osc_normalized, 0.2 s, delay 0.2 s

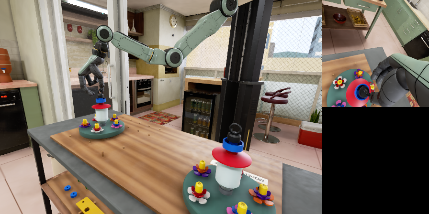R 764 9 210, -27 10 -96, 89 -34 -29, 31, tips 13 32 148, 31 82 150, 9 82 150, -13 48 80. Base. Camera 724 826 345, -32 -91 -26, -94 33 3

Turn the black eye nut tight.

[0.012, 0.064, -0.001, -0.001, -0.002, 0.113, 0.41, 0.016, 0.001, 0.000, 0.000, 0.000, 0.000, 0.000, 0.000, 0.000, 0.000, 0.000, 0.000, 0.000, 0.000, 0.000]
